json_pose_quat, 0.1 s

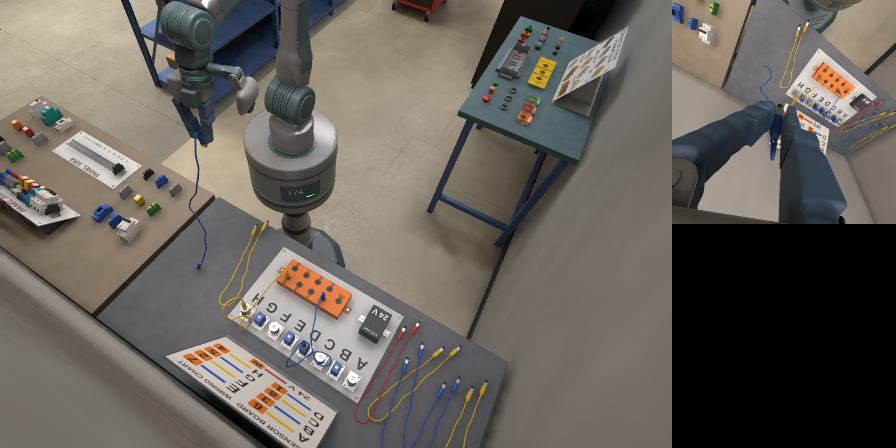R 295 -247 587, 17 -10 -98, 48 88 0, 12. Base. Camera 1019 -147 1254, -52 18 -84, 25 97 5
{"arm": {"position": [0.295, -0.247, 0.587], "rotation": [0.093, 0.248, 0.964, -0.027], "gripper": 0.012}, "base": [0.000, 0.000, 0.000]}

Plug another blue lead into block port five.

{"arm": {"position": [0.306, -0.197, 0.563], "rotation": [0.067, 0.186, 0.980, -0.001], "gripper": 0.000}}
